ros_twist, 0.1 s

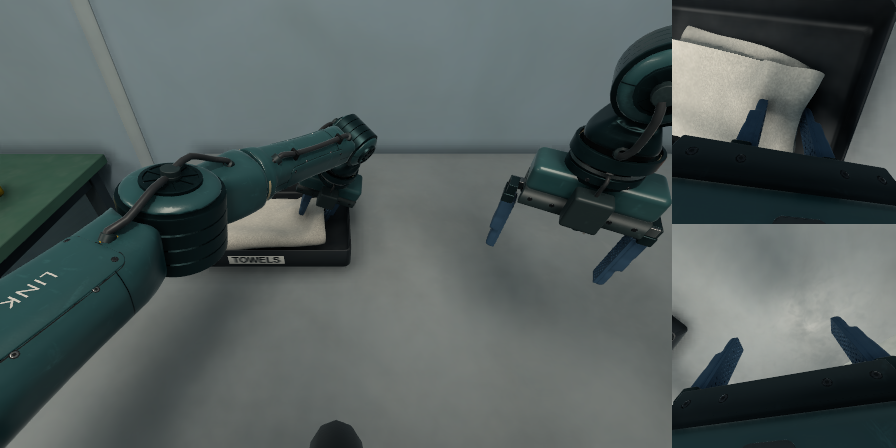R 399 -254 969, 8 -1 -100, -50 -87 -4, 110. L 652 44 835, 28 33 -90, 0 -94 -34, 40. Base. Head 0 40. Camera 114 0 1254, 77 0 -64, 0 -100 0

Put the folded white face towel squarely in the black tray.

right_twist: {linear: {x: 0.000, y: 0.000, z: 0.000}, angular: {x: 0.00, y: 0.00, z: 0.00}}
right_gripper: {position: 0.110}
left_twist: {linear: {x: -0.006, y: -0.027, z: 0.006}, angular: {x: -0.03, y: 0.01, z: -0.01}}
left_gripper: {position: 0.052}
cmd_vel: {linear: {x: 0.000, y: 0.000}, angular: {z: 0.00}}
head: {pan: 0.00, tilt: 0.00}
